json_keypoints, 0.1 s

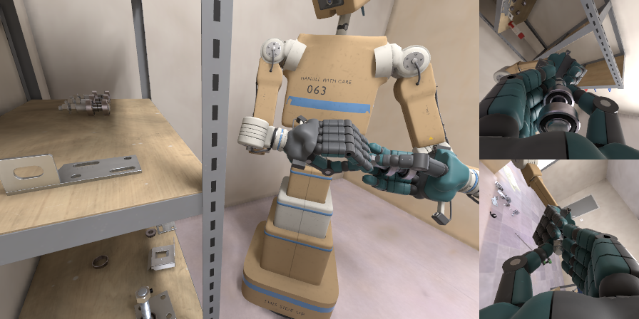R 458 66 453, -9 99 -11, 42 14 90, 17, tips 0 -26 180, 43 17 184, 14 17 184, -14 17 184, -43 17 184. L 451 123 448, 11 -99 8, 81 14 57, 17, tips 0 25 177, 43 -18 184, 14 -18 184, -14 -18 184, -43 -18 184. Camera 1021 -76 648, -88 -25 -40, -30 95 7
{"right": {"points": [468.3, -52.6, 466.8, 450.3, 63.6, 436.9, 465.5, 68.7, 469.9], "thumb": [0.0, -25.5, 180.5], "index": [42.7, 17.0, 183.9], "middle": [14.2, 17.0, 183.9], "ring": [-14.2, 17.0, 183.9], "little": [-42.7, 17.0, 183.9]}, "left": {"points": [438.2, 242.2, 437.5, 465.8, 125.8, 458.2, 436.1, 120.8, 437.2], "thumb": [0.0, 24.9, 177.1], "index": [42.7, -17.6, 183.6], "middle": [14.2, -17.7, 183.6], "ring": [-14.2, -17.6, 183.6], "little": [-42.7, -17.6, 183.6]}}

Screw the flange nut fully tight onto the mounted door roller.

{"right": {"points": [468.4, -51.8, 466.4, 449.9, 65.4, 445.0, 465.3, 68.6, 460.7], "thumb": [0.0, -21.3, 179.7], "index": [42.7, 14.2, 183.1], "middle": [14.2, 14.2, 183.1], "ring": [-14.2, 14.3, 183.1], "little": [-42.7, 14.2, 183.1]}, "left": {"points": [438.4, 242.2, 439.1, 460.1, 124.8, 455.3, 442.3, 121.8, 442.7], "thumb": [0.0, 11.1, 172.8], "index": [42.7, -9.1, 180.5], "middle": [14.2, -9.7, 180.6], "ring": [-14.2, -10.1, 181.1], "little": [-42.7, -9.0, 180.5]}}
